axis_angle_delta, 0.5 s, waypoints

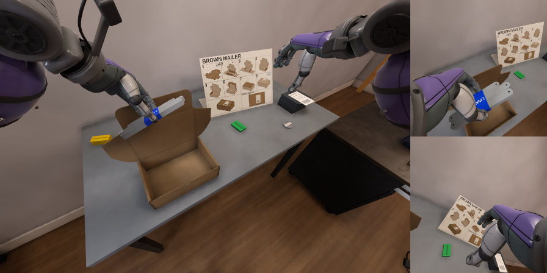R 534 -222 1177, 30 6 -95, 93 20 30, 76, tips 14 1 124, 21 92 125, 4 92 125, -13 93 122. L 413 128 1145, -11 -47 -87, -89 -33 30, 45, tips 15 -17 124, 21 -76 126, 4 -77 125, -13 -76 122. Base. Head 0 49. Camera 137 0 1371, 66 0 -75, 0 -100 0

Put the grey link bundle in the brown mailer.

right position: 0.0 0.0 0.0; rotation: 0.87 -0.17 0.46 0.1; gripper: 7.7; thumb: 0.0 0.0 0.0; index: 0.0 0.0 0.0; ring: 0.0 0.0 0.0
left position: -0.6 -4.2 -18.9; rotation: 0.92 -0.33 0.22 24.7; gripper: 3.0; thumb: 0.2 -3.3 -0.9; index: 0.0 1.8 -0.4; middle: 0.0 0.9 -0.2; ring: 0.0 0.5 -0.1
base: 0.0 0.0 0.0
